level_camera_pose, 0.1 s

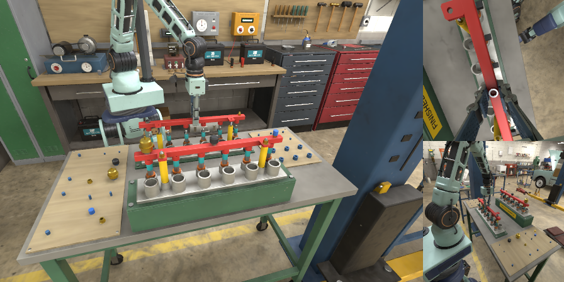R -59 413 817, -1 100 0, -26 0 97, 21. Base. Camera 567, 1 54 84, 100 -3 0
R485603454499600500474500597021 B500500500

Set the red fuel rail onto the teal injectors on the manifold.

R485604454499600500474500597000
